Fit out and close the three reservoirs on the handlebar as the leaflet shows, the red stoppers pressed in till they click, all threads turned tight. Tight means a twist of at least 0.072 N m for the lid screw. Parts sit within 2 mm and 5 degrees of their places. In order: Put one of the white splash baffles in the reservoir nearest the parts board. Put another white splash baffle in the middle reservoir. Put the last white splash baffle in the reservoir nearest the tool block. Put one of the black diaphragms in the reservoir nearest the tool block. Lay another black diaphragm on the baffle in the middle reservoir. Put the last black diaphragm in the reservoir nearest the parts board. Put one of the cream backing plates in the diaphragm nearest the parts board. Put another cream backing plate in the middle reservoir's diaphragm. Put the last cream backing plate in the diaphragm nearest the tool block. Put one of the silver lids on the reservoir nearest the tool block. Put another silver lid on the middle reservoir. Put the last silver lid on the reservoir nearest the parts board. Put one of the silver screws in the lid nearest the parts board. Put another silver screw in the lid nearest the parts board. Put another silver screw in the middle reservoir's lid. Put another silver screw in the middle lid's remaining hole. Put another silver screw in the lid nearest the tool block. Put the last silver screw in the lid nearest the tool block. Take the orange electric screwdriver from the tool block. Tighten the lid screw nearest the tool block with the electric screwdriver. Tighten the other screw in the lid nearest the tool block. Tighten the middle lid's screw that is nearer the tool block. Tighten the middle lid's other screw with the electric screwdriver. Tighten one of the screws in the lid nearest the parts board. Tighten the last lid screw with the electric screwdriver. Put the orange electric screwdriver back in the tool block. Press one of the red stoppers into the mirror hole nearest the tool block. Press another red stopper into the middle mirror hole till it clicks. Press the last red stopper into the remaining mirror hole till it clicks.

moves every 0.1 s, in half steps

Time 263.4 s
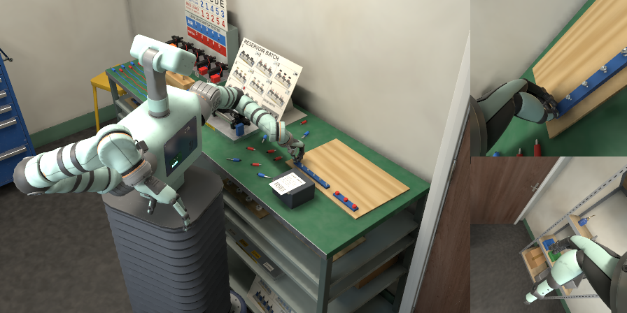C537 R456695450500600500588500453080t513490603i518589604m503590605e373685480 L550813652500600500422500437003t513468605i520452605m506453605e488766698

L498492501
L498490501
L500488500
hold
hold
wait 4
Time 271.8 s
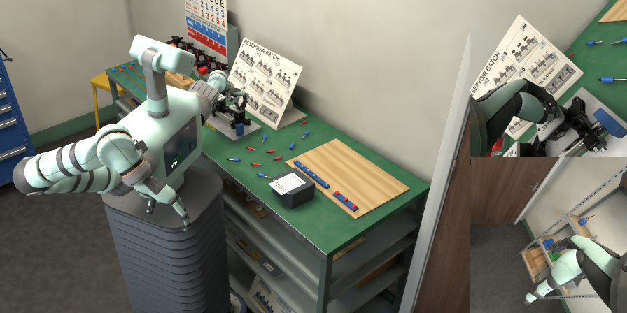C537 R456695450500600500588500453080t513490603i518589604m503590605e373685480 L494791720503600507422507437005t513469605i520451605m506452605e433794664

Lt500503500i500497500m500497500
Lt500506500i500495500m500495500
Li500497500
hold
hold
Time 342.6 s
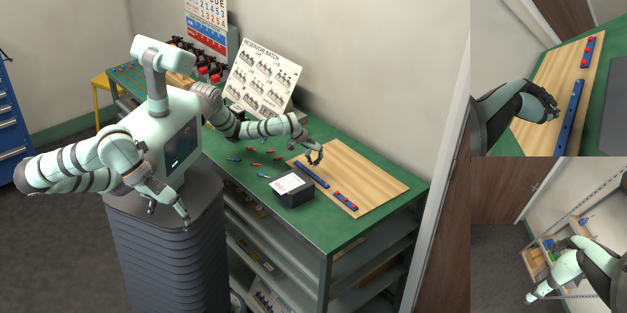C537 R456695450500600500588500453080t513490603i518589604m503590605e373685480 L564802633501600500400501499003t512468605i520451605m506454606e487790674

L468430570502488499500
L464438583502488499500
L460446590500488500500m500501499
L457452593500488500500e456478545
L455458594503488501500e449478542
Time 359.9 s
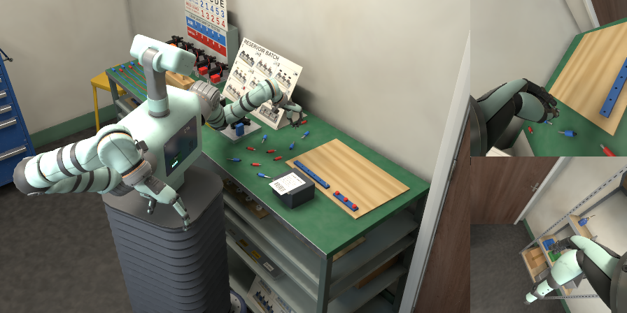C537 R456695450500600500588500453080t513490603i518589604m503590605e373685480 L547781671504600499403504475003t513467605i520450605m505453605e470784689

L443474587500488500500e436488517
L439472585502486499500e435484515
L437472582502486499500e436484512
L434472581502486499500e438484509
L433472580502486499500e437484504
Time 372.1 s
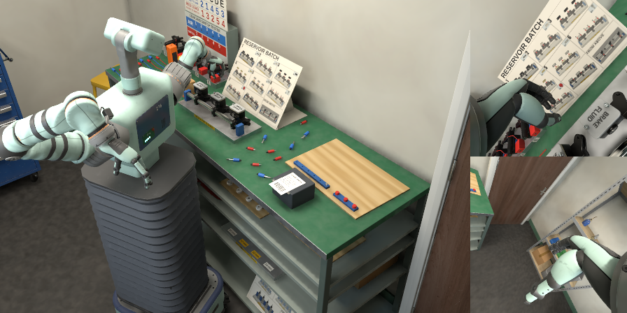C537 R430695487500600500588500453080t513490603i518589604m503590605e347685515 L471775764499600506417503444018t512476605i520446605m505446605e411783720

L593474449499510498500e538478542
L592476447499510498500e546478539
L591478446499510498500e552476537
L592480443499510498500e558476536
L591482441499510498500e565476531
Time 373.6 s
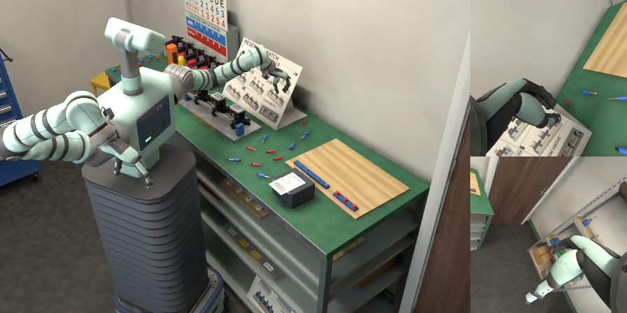C537 R430695487500600500588500453080t513490603i518589604m503590605e347685515 L539767710499600504405500468018t512476605i520446605m505446605e465763735

L558510410498510497500
L554512408498510497500e565498461
L551514408496510498500e566506451
L547516405496512498500e561512444
L543518403498512497500e557516437
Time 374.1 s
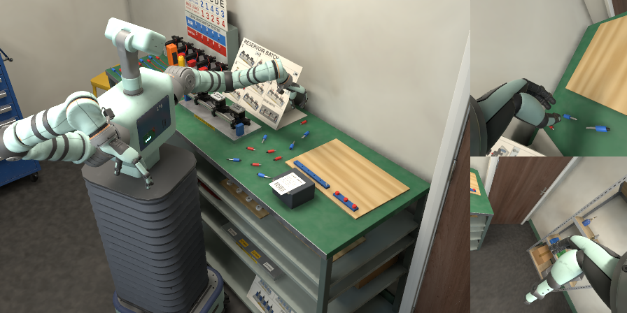C537 R430695486500600500588500453080t513490603i518589604m503590605e347686515 L553771687500600503403500475018t512476605i520446605m505446605e483762724

L540520403499510498500e552518434
L538524402497510499500
L533526403496510498500
L530526402496510498500
L529530401497510499500
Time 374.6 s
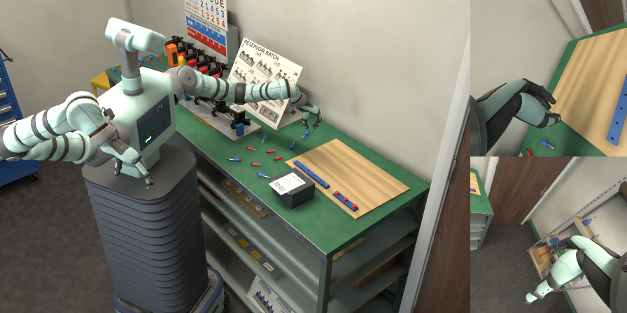C537 R430695486500600500588500453080t513490603i518589604m503590605e347685515 L564779661500600502401500484018t512476605i520446605m505446605e496766705

L528532402499512498500
L525534401498512497500
L523538402498510497500
L522542403497510499500
L519544407497510499500
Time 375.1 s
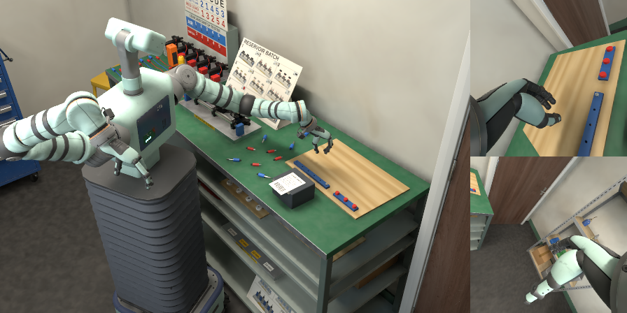C537 R430695486500600500588500453080t513490603i518589604m503590605e347685515 L571789634499600502400499493018t512476605i520446605m505446605e502768684

L518550416498510497500
L514552428498510497500
L508544451
L503534476499506498500
L500518490
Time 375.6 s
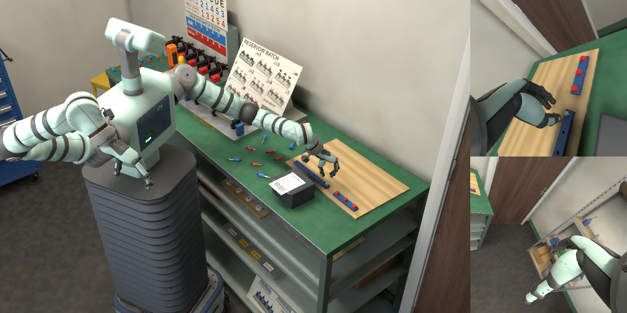C537 R430695486500600500588500453080t513490603i518589604m503590605e347685515 L575804615499600501400499501018t512476605i520446605m505446605e503769672

L499504498
hold
hold
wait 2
L498496504
L496496505
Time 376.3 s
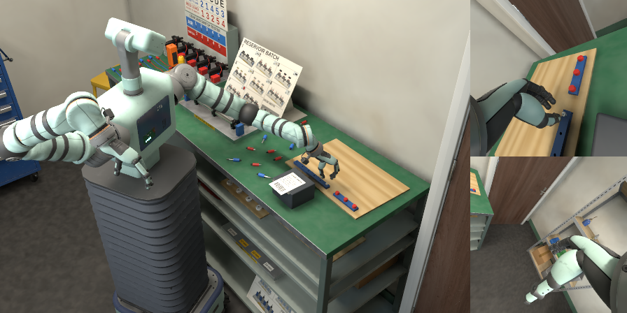C537 R430695486500600500588500453080t513490603i518589604m503590605e347685515 L575805615500600501400500502018t512476605i520446605m505446605e503769672

hold
hold
L498498501
hold
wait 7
L498514501497500499500
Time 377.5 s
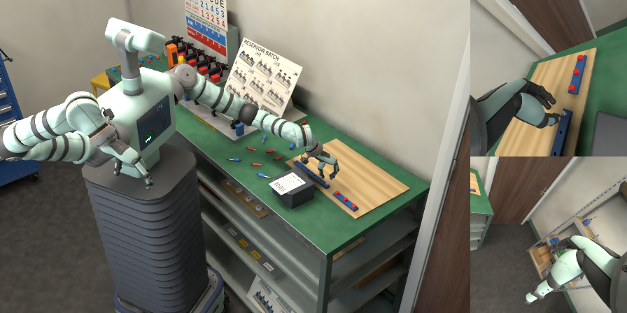C537 R430695486500600500588500453080t513490603i518589604m503590605e347685515 L575805615500600501400500502018t512476605i520446605m505446605e503769672

L498530501
L498532501
L498524501
L498514501
L499506503
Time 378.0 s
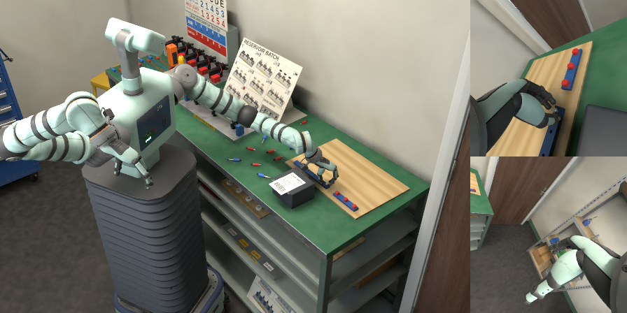C537 R430695486500600500588500453080t513490603i518589604m503590605e347685515 L575812615500600500400500502018t512476605i520446605m505446605e502771671

L498502504
hold
hold
Lt500495500i500502501m500503500
Lt500493500i500504501m500505500
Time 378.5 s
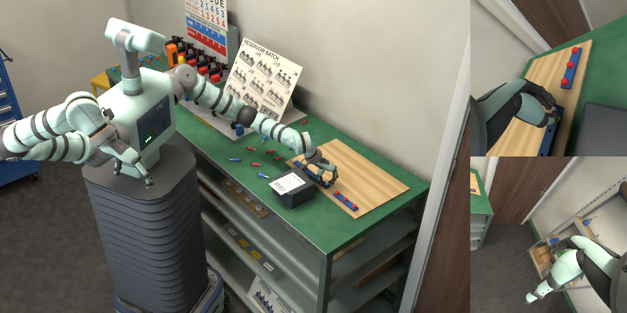C537 R430695486500600500588500453080t513490603i518589604m503590605e347685515 L575813615500600500400500502015t512474605i520446606m505447605e501772672

Li500505500m500505500
Lt500493500i500507500m500505500
Lt500494500i500507500m500505500
Lt500494500i500507500m500505500
Lt501497499i500503499m500502500
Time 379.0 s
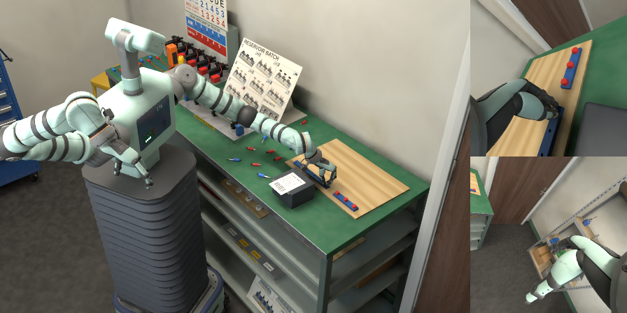C537 R430695486500600500588500453080t513490603i518589604m503590605e347685515 L575813615500600500400500502001t512467606i521454607m505454606e501772672

Lt501496498i499503498m500501499
hold
L498494501i500500499
L499490503
L499490503
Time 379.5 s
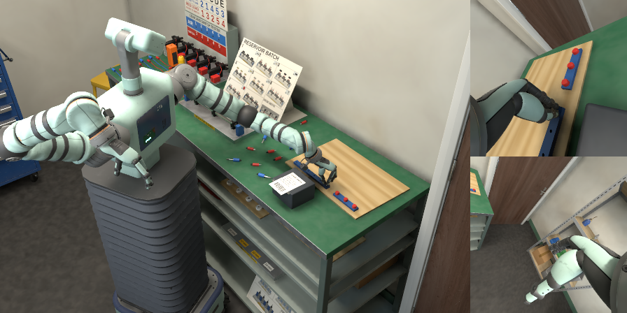C537 R430695486500600500588500453080t513490603i518589604m503590605e347685515 L575812615500600500400500502000t512467605i520457606m505452606e501772672

L498490501
L498492501
hold
L499496503
hold
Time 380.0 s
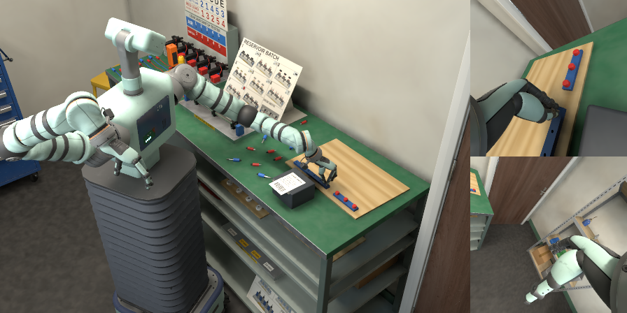C537 R430695486500600500588500453080t513490603i518589604m503590605e347685515 L575811615500600500400500502000t512467605i520457606m505452606e502771672

hold
hold
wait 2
L498502501
L498506501t500497499
L498504501t500499500i500499500m500501500
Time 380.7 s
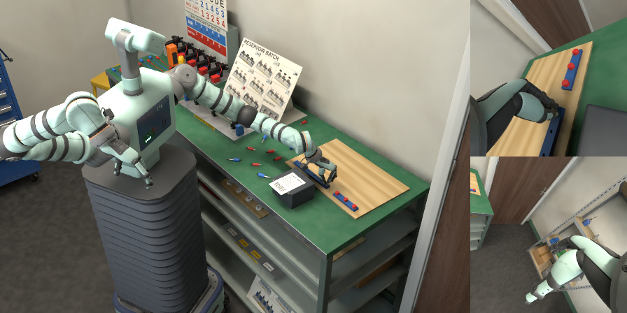C537 R430695486500600500588500453080t513490603i518589604m503590605e347685515 L575812615500600500400500502000t512467605i520457606m505452606e501772672

Lt500501500m500499500
Lt500501500i500498501
Lt500502500i500496501m500498500
Lt500502500i501495502m500497500
Lt501505500i501490501m500494500
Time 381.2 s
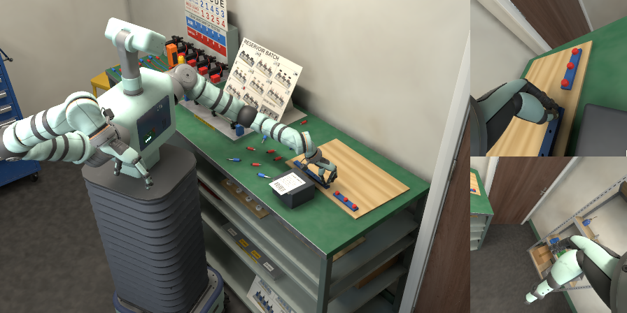C537 R430695486500600500588500453080t513490603i518589604m503590605e347685515 L575812615500600500400500502004t512470605i519457606m505450606e501772671

Lt501506499i500490499m500493499
Li500489500m500497499
Li500495499m500500499
Lt500501500i500498500
hold
hold
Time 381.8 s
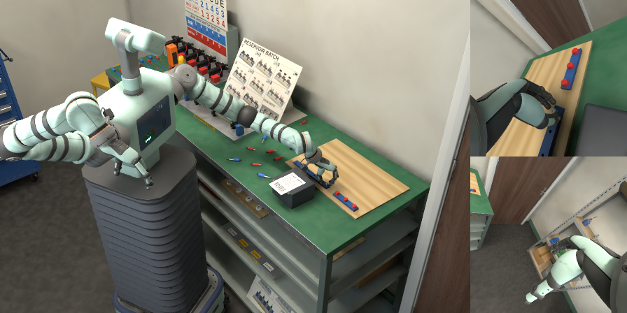C537 R430695486500600500588500453080t513490603i518589604m503590605e347685515 L575812615500600500400500502018t513476604i520446606m505445605e501772671

L499492503
L499484503
L498476501
L498470501
L499470503
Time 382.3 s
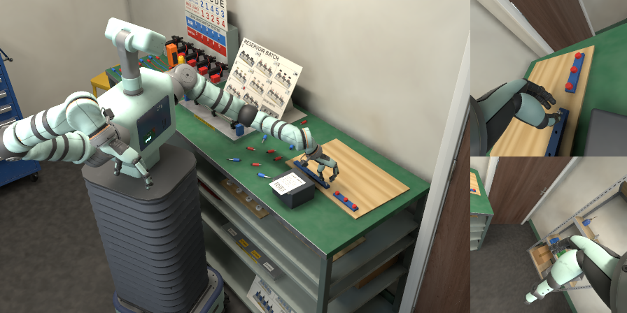C537 R430695486500600500588500453080t513490603i518589604m503590605e347685515 L575807615500600500400500502018t513476604i520446606m505445605e502771672

L498474501
L498482501
L498488501
hold
hold
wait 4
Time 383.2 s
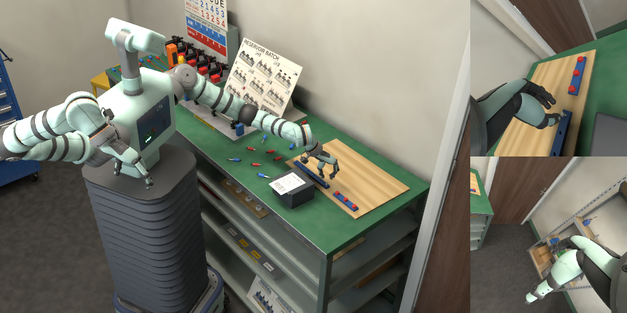C537 R430695486500600500588500453080t513490603i518589604m503590605e347685515 L575804615500600500400500502018t513476604i520446606m505445605e503770672

L499516506
L498534508500498500500e497504507
L500534507
L501526504
L499516503
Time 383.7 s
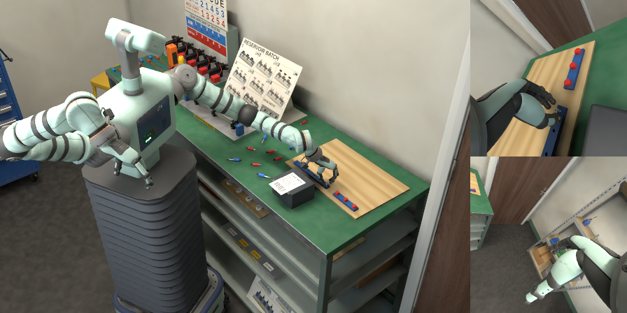C537 R430695486500600500588500453080t513490603i518589604m503590605e347685515 L575811615500600500400500501018t513476604i520446606m505445605e502771672

L497506502
L497500502
hold
Lt500498500i500504500m500502500
Lt500495500i500506500m500505500
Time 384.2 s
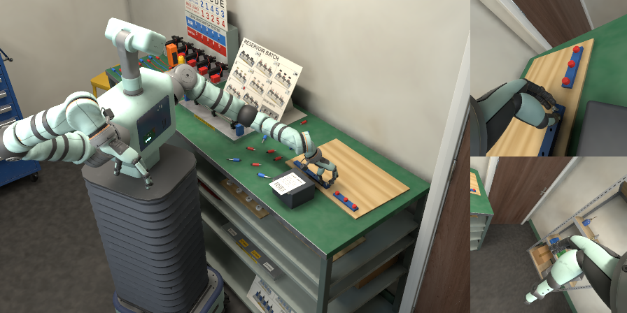C537 R430695486500600500588500453080t513490603i518589604m503590605e347685515 L575813615500600500400500501015t513475604i520448606m505446605e502771672

Li500506500
Lt500496500i500506500m500505500
Lt500496500i500506500m500505500
Lt500496500i500504500m500505500
Lt500501500i500501499m500505500
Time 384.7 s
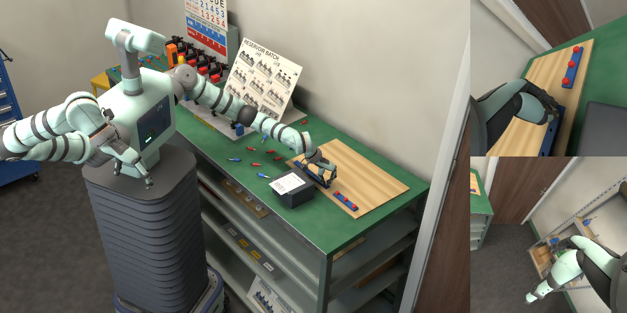C537 R430695486500600500588500453080t513490603i518589604m503590605e347685515 L575813615500600500400500501003t512470605i521453607m505454605e502771672

Lm500505500
Lt500498500i499505499m500500499
L499496503t500497499
L499492503
L498490501
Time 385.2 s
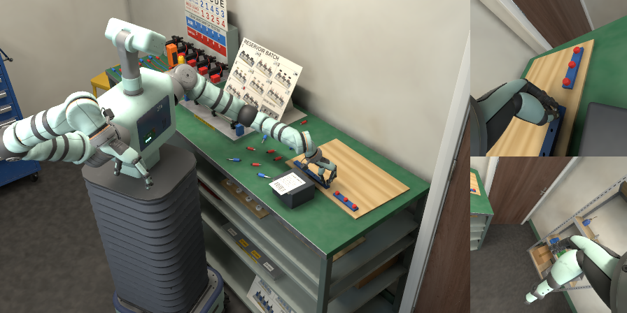C537 R430695486500600500588500453080t513490603i518589604m503590605e347685515 L575812615500600500400500501002t512470604i520455606m505455604e502771672

L497488502
Lt501498500
hold
L499498503
hold
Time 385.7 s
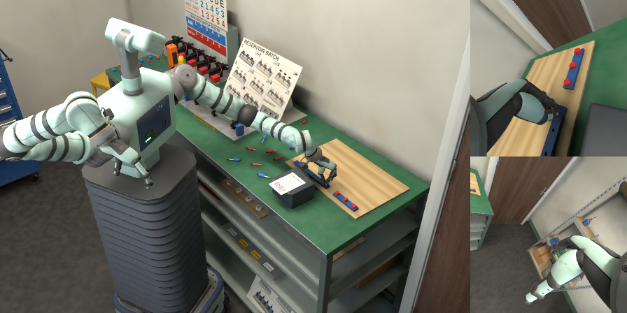C537 R430695486500600500588500453080t513490603i518589604m503590605e347685515 L575811615500600500400500501000t513468604i520458606m505455604e502771672

hold
hold
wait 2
L498502501
L498506501
L499506503t500501500i500498500m500498501
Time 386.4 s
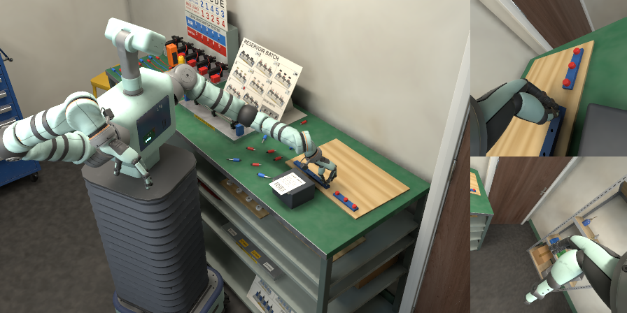C537 R430695486500600500588500453080t513490603i518589604m503590605e347685515 L575812615500600500400500501000t513468604i520458606m505455604e502771672

Lt500505500i501491501m500494501
Lt500507500i500489500m500492501
Lt500506500i501487500m500493500
Li500494499
Li500498499
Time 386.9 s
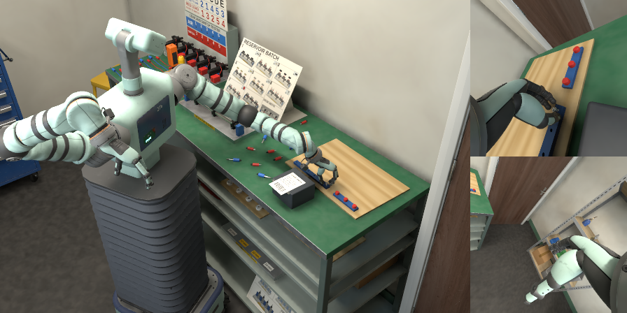C537 R430695486500600500588500453080t513490603i518589604m503590605e347685515 L575813615500600500400500501017t513475604i521445606m505446605e502771672

hold
L498494501i500501500
L498490501
L498486501
L499476503
L499468503
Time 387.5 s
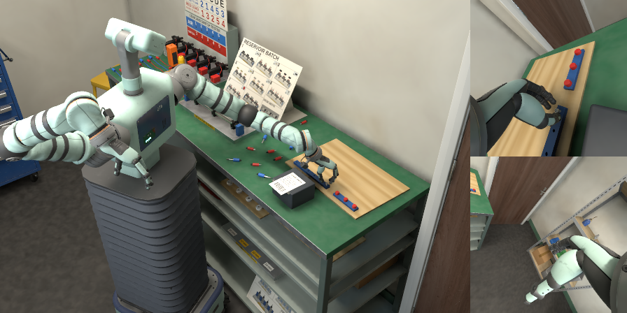C537 R430695486500600500588500453080t513490603i518589604m503590605e347685515 L575810615500600500400500501017t513475604i520446605m505446605e502771672

L498470501
L498474501
L498482501
L499490503
L499494503
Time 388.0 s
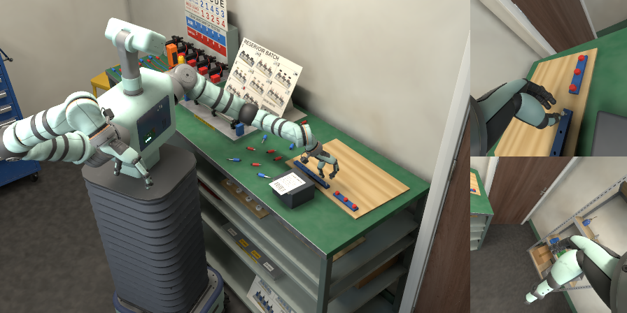C537 R430695486500600500588500453080t513490603i518589604m503590605e347685515 L575805615500600500400500501017t513475604i520446605m505446605e503770673

hold
hold
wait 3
L498516501
L497534502499500498500
L497534502
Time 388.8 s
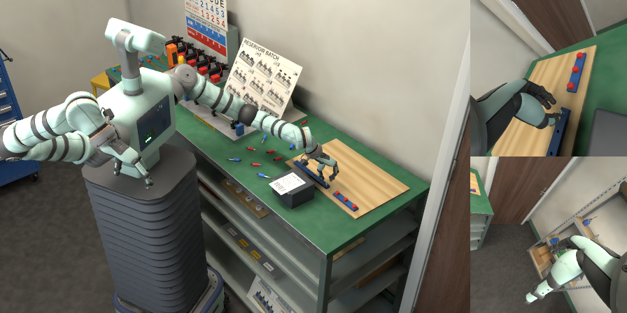C537 R430695486500600500588500453080t513490603i518589604m503590605e347685515 L575809615500600500400500501017t513475604i520446605m505446605e502771673

L499526503
L499516503
L498506501
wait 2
Lt500498500i500502500m500502500
Lt500496500i500504500m500504500
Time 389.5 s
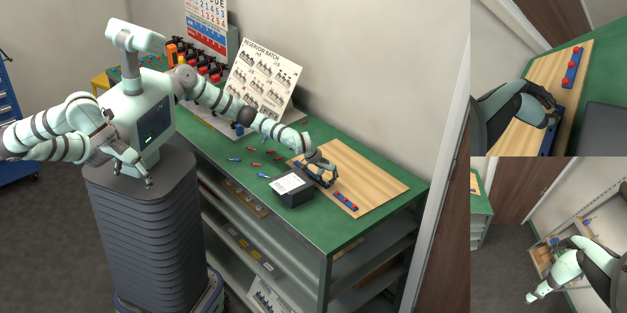C537 R430695486500600500588500453080t513490603i518589604m503590605e347685515 L575813615501600499400501501017t513475604i520446605m505446605e501772672

Lt500496500i500505500m500504500
Lt500496500i500505500m500505500
Lt500496500i500505500m500505500
Lt500496500i500505500m500505500
Lt500496500i500505500m500505500
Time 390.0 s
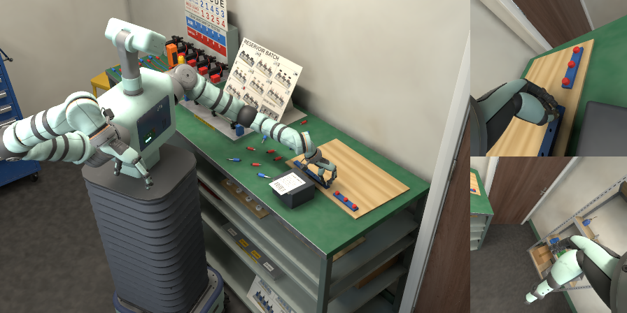C537 R430695486500600500588500453080t513490603i518589604m503590605e347685515 L575813615501600499400501501004t513470605i521453606m505453605e501772672

Lt500501500i499500500m500503500
Lt500499499i499501499m500500499
L498496501
L497492502
L498488504
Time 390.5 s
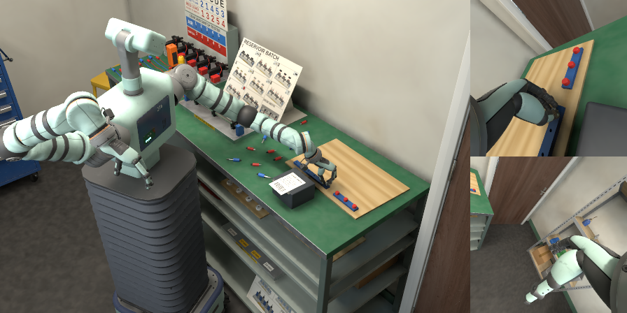C537 R430695486500600500588500453080t513490603i518589604m503590605e347685515 L575813615501600499400501501003t513470604i520454605m505454605e501772672

L499488503
Li500501500
hold
hold
hold
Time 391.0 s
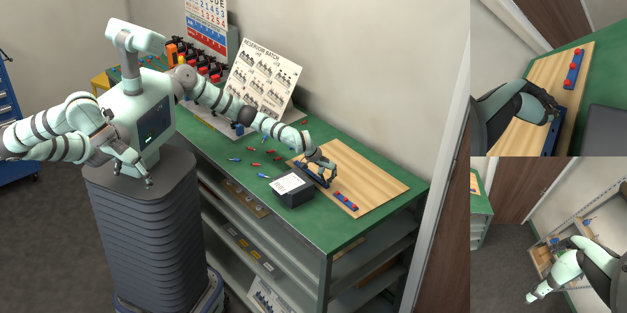C537 R430695486500600500588500453080t513490603i518589604m503590605e347685515 L575811615501600499400501501003t513470604i520454606m505454605e502772672

hold
hold
L498474504
L497450509500498500500
L493432529502496499500
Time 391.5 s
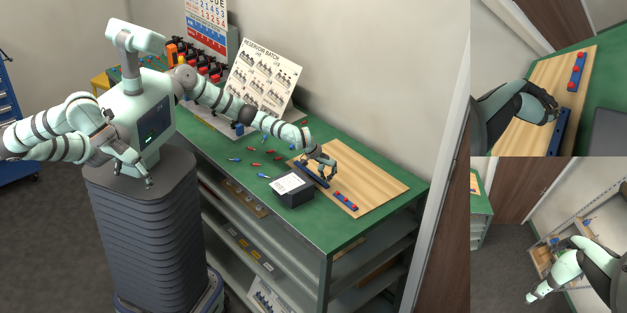C537 R430695486500600500588500453080t513490603i518589604m503590605e347685515 L575806616501600499400501500003t513470604i520454606m505454605e502771673

L488424549503492501500e506486537
L482426570501490502500
L479432584501492502500
L478442592503492501500
L476448596503490501500
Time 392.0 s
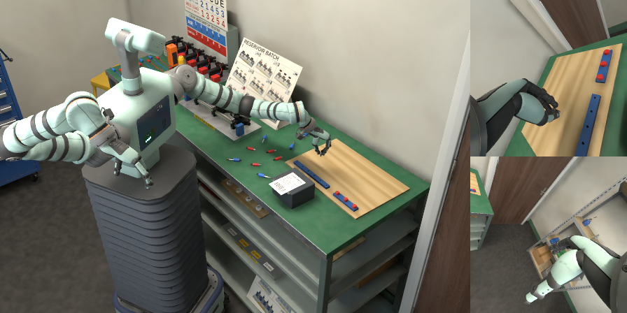C537 R430695486500600500588500453080t513490603i518589604m503590605e347685515 L570788635501600501400501493003t513469604i520454606m505454605e501769688

L472454598503490501500
L470458598504490502500
L470460598504490502500
L468464599501492502500
L466466600501492502500
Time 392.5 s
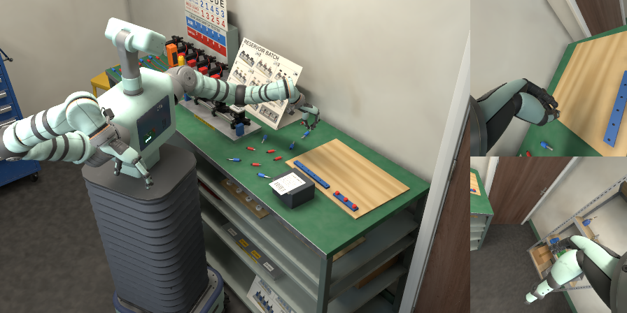C537 R430695486500600500588500453080t513490603i518589604m503590605e347685515 L562777661501600502401502485003t513469604i520454606m505454605e494767707

L463468600504490502500
L461472599504490502500
L458474598501490502500
L455474598503490501500
L452476597504490502500e441490552
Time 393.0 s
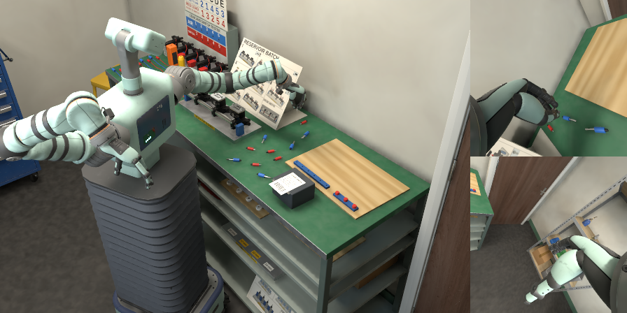C537 R430695486500600500588500453080t513490603i518589604m503590605e347685515 L553770686501600503403502477003t513469604i520454606m505454605e480762726

L449480595502490503500e438498544
L445482593501490502500e433502540
L442484592503490501500e431508534
L439486592504490502500e431510527
L437490589504490502500e430514521
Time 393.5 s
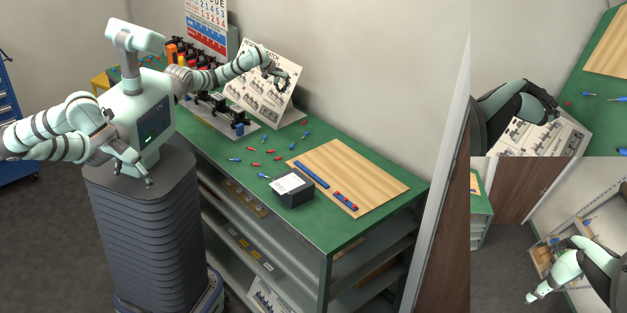C537 R430695486500600500588500453080t513490603i518589604m503590605e347686515 L536765714500600505405502468003t513469604i520454606m505454605e462764735

L433492586504492502500e428516515
L429496584504490502500e427518510
L427498581504490502500e427520503
L423502579502490503500e428522498
L421504575501490502500e429522492
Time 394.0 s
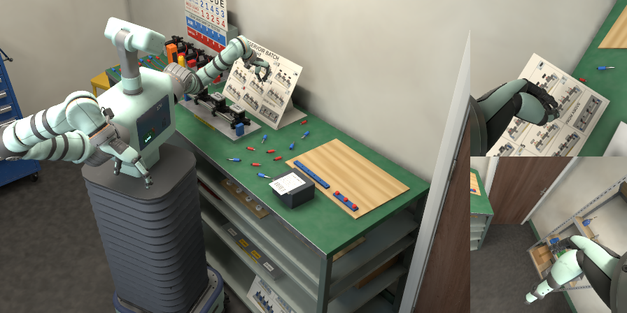C537 R430695487500600500588500453080t513490603i518589604m503590605e347685515 L517765736499600507408502461003t513469604i520454606m505454605e442770737

L420506574501490502500e432524488
L417508570502490503500e436522483
L415510567504490502500e439524478
L414512565504490502500e443524473
L413514564502490503500e448522473
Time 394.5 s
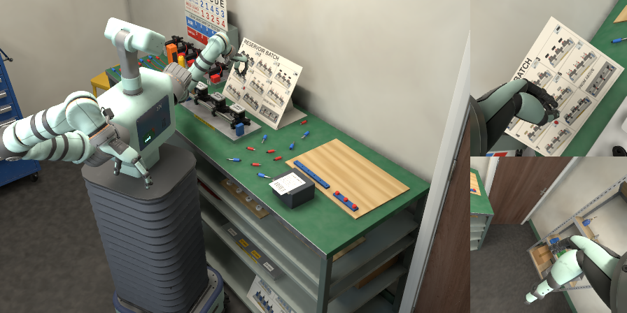C537 R430695487500600500588500453080t513490603i518589604m503590605e347686515 L494768755498600508412502453003t513469604i520454606m505454605e425777731

L411516561501490502500e453522469
L409520559501490502500e459522468
L408520557502490503500e464520469
L410522556502490503500e470518470
L410524553501490502500e474516472
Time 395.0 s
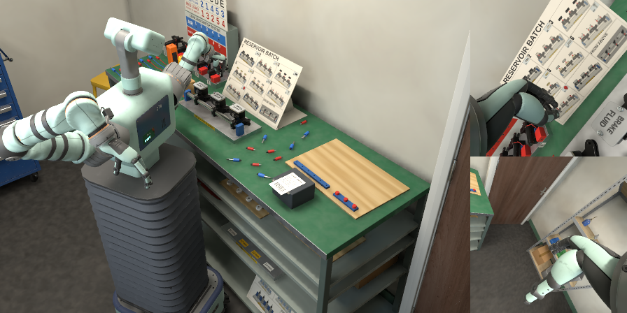C537 R430695487500600500588500453080t513490603i518589604m503590605e347685515 L469773771497600509416502446003t513469604i520454606m505454605e415783723

L409526552501490502500e478516471
L408530550504490502500e483514475
L413534547504490502500e489514476
L423538540502492503500e494512480
L446536527501494502500e500512483
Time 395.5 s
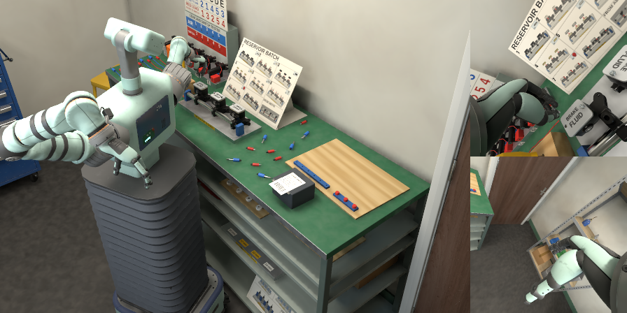C537 R430695487500600500588500453080t513490603i518589604m503590605e347685515 L446782784495599510421502439003t513469604i520454606m505454605e411787716

L470530516501496502500e506512484
L487516506
L498504501501498502500
hold
hold
